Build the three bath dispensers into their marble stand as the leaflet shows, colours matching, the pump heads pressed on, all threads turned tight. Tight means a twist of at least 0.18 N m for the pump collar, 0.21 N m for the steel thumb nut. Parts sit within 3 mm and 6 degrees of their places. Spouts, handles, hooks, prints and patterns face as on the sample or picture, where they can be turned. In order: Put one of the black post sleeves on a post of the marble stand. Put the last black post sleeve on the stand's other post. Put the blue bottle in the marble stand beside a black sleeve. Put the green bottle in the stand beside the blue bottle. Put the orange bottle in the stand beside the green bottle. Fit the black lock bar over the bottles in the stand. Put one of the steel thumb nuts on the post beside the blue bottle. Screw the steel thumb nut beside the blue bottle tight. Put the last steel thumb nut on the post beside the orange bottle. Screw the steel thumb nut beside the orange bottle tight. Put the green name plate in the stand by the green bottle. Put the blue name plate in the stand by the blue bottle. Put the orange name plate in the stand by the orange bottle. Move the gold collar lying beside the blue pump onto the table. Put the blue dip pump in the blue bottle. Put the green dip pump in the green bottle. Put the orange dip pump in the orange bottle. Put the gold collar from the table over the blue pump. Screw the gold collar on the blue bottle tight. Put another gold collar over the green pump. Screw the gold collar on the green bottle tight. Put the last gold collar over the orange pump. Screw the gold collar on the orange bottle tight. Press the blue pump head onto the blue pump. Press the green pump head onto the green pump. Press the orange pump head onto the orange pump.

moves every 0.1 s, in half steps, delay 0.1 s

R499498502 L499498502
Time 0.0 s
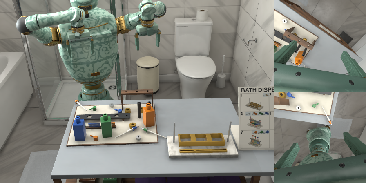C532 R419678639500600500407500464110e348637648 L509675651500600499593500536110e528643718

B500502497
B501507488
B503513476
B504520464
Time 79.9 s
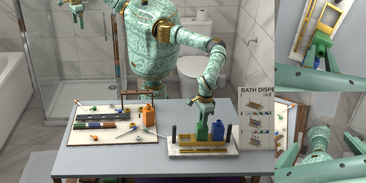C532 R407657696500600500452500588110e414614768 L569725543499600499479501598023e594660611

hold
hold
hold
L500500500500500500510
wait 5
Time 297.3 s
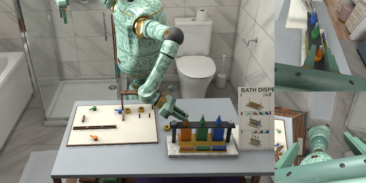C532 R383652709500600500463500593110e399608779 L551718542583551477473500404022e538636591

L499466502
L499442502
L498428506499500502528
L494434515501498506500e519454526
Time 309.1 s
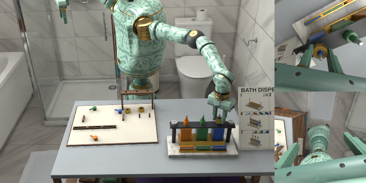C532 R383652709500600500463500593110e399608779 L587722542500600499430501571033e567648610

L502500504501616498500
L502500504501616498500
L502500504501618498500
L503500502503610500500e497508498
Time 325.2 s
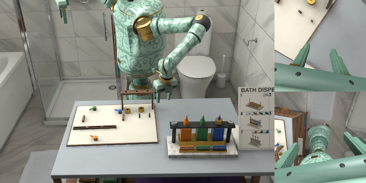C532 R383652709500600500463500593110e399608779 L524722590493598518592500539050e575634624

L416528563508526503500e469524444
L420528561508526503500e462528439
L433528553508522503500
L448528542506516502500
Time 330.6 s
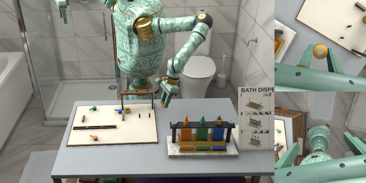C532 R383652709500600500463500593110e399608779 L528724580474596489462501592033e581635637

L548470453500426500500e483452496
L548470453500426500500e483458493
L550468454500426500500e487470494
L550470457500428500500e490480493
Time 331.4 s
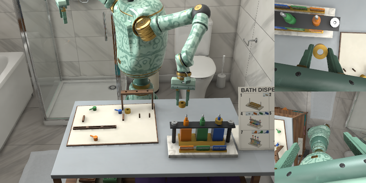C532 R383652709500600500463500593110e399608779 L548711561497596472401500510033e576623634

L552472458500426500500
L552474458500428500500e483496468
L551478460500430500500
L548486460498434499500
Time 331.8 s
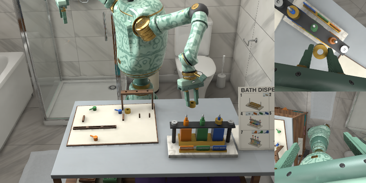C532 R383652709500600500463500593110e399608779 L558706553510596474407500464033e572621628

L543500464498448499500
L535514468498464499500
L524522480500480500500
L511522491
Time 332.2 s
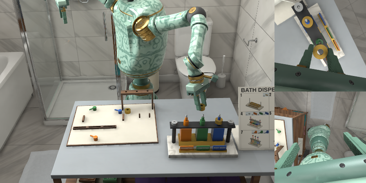C532 R383652709500600500463500593110e399608779 L568705544520596481433499426033e568623620

L504512498
hold
hold
hold
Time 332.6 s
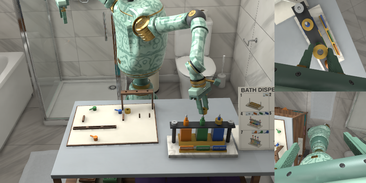C532 R383652709500600500463500593110e399608779 L569708543521596482435500424033e568625618

L500502500
L500506500
L500510500
L500510500
L499510502
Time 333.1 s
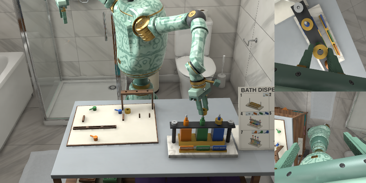C532 R383652709500600500463500593110e399608779 L569709542521596482435499424033e568626618

L500512503
L502512501
L500510500
L500510500
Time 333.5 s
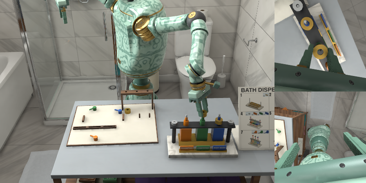C532 R383652709500600500463500593110e399608779 L569712543521596482435500424033e568627617

L499512502
L499512502
L500510500
L500510500
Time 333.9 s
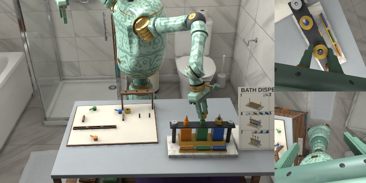C532 R383652709500600500463500593110e399608779 L569715543521596482435500424033e567628616

L502510501
L502510501e504510498
L502510501e504512498
L500510500
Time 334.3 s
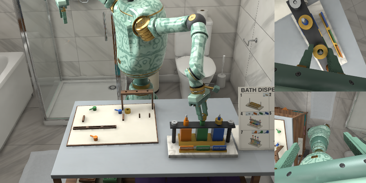C532 R383652709500600500463500593110e399608779 L569717543521596482435500424033e568629616

L500510500
L499510502
L499512502
L500512500
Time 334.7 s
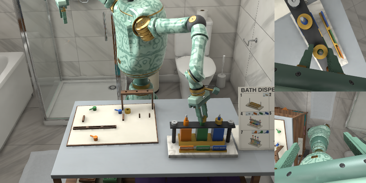C532 R383652709500600500463500593110e399608779 L569719542521596482435499424033e568631615

L500510500
L500510500
L500514500
L500500500
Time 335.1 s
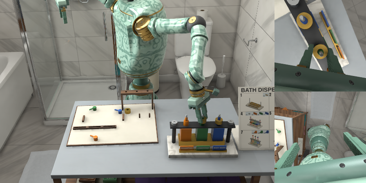C532 R383652709500600500463500593110e399608779 L569721543521596481435499424033e568632615

hold
hold
hold
hold
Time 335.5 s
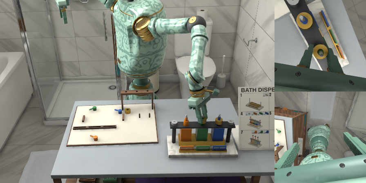C532 R383652709500600500463500593110e399608779 L569721543521596482435499424033e568631615

hold
L500500500500468500510
L499500502502436501509
L499500502505422506500
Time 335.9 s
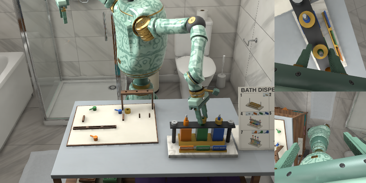C532 R383652709500600500463500593110e399608779 L569721543523596485447499415042e567631614

L499500502505424513500
L500500503503422517500e493526483
L500500503502422518500
L499500502498422520500
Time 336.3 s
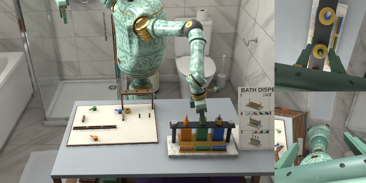C532 R383652709500600500463500593110e399608779 L569721543517598501502500400042e563634608

L497500500494424518500
L499500502493422517500
L500500500491422516500
L500500500494424508500e512508514
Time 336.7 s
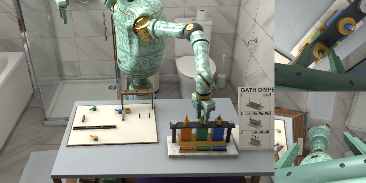C532 R383652709500600500463500593110e399608779 L569721543503600503556501417042e564638608

L500500500498436503486
L500500500500502500500
L499500502500572500500
L499500502500608500500
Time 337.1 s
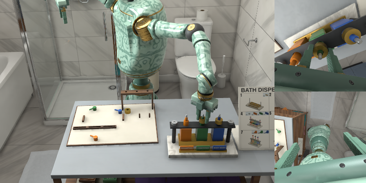C532 R383652709500600500463500593110e399608779 L569721543500600501570501429033e565639609

L499500502500614500493e505506503
L500500500500616500504
L500500500499614502500
L500500500499616502500
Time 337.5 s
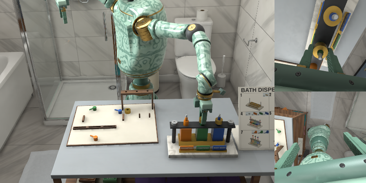C532 R383652709500600500463500593110e399608779 L569721543500600501494501400033e566639610

L500500500502616501500
L500500500502616501500e502506504
L500500500499614502500
L501500498499614502500
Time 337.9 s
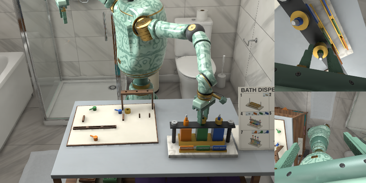C532 R383652709500600500463500593110e399608779 L569722543500600501421501438033e566640610

L500500497500614500500
L498500499499616502500e503504502
L498500499500618503500
L498500499500616503500
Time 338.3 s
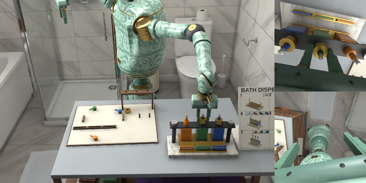C532 R383652709500600500463500593110e399608779 L569722543500600501402500518033e566640610

L497500498500614503500e502506501
L497500498500616503500
L497500498500616503500
L496500499500616503500
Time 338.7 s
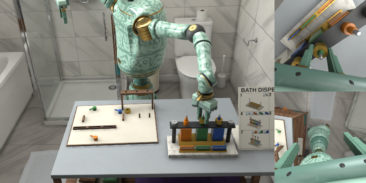C532 R383652709500600500463500593110e399608779 L569722543501600500448500586033e567641610

L496500499502614501500e502508501
L496500499502616501500
L494500501503616502500
L496500502503614502500
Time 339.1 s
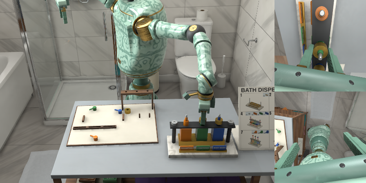C532 R383652709500600500463500593110e399608779 L569722543501600500520500598033e567641611

L496500502502614501500
L496500502502606501500
L496500502502566501500
hold
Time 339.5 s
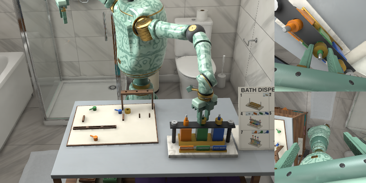C532 R383652709500600500463500593110e399608779 L569722543500600500588500547033e567641610

hold
hold
L500498500500500500500
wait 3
L499500502500452500510
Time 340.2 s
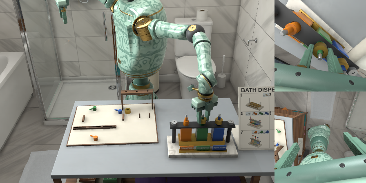C532 R383652709500600500463500593110e399608779 L569722543500600500590500543033e566641610

L498500503500406500500
L499500502500388500500
L502500501500384500500e500500500
L502500501500386500500
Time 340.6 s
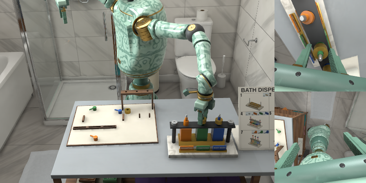C532 R383652709500600500463500593110e399608779 L569722543500600500546500589043e566640610

L500498500500384500500
L499498502500386500500e500498500
L499500502500386500500
L500500500500386500500
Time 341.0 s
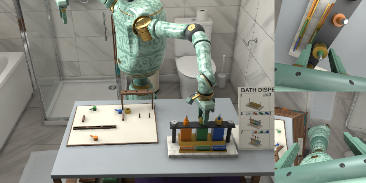C532 R383652709500600500463500593110e399608779 L569722543500600501464499593043e566639610

L500498500500386500500e500500500
L500498500500386500500
L502500501500386500500
L502500501501384498500
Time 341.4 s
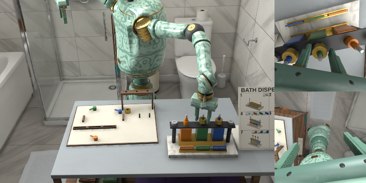C532 R383652709500600500463500593110e399608779 L569722543499600501407499536043e566639610

L500500500501384498500e499498502
L500498500498386499500
L500498500498386499500
L502498501500386500500
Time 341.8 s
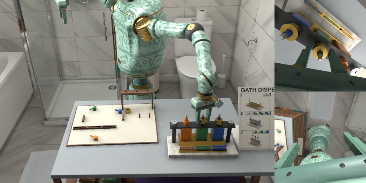C532 R383652709500600500463500593110e399608779 L569722543500600500411500454043e565638609

L500500500500386500500e497498498
L500500500500384500500
L500500500500386500500
L502498501500386500500e498496499
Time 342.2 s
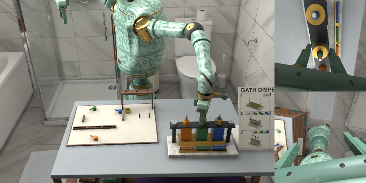C532 R383652709500600500463500593110e399609779 L569722543500600500475500403043e564637609

L499498502500386500500
L500498500500386500500
L500500500500402500485
L500500500500480500500
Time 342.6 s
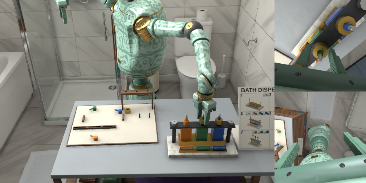C532 R383652709500600500463500593110e399608779 L569722543500600500554500416040e563636608

L502500501500566500500e506508502
L502500501500610500500
L502500501500618500493
L500500500500618500504
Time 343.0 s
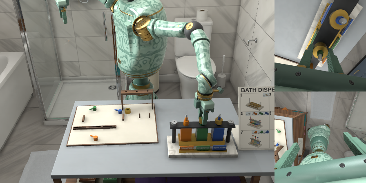C532 R383652709500600500463500593110e399608779 L569722543500600500512500401033e564636608

L500500500500618500500e507510505
L500500500500618500500
L500500500500618500500
L500500500500618500500
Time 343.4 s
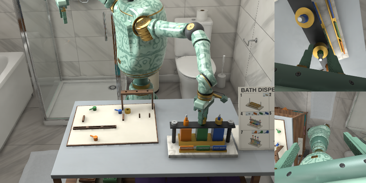C532 R383652709500600500463500593110e399608779 L569722543500600500432500426033e565638609

L500500500500620500500
L500502500500620500500e504510501
L500502500500618500500
L500502500500618500500
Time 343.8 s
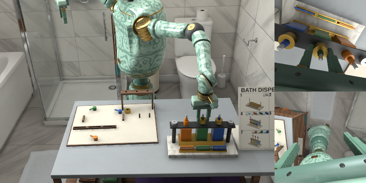C532 R383652709500600500463500593110e399608779 L569722543500600500400500505033e565638610

L500502500500618500500
L498502499500618500500e503508502
L498502499500616500500
L498502499500618500500
